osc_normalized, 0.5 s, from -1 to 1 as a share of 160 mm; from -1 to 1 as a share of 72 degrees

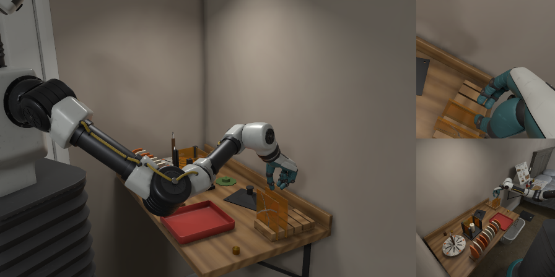R 516 -551 165, 9 15 -98, 85 -52 0, 16, tips 15 32 124, 23 62 126, 6 62 125, -10 40 66, -22 39 60. Base. Camera -528 -952 666, 81 50 -30, 53 -85 -1

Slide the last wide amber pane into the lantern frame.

[0.004, -0.008, -0.188, 0.001, 0.001, -0.007, 0.68, 0.000, 0.000, 0.000, 0.000, 0.000, 0.000, 0.000, 0.000, 0.000, 0.000, 0.000, 0.000, 0.000, 0.000, 0.000, 0.000, 0.000, 0.000]
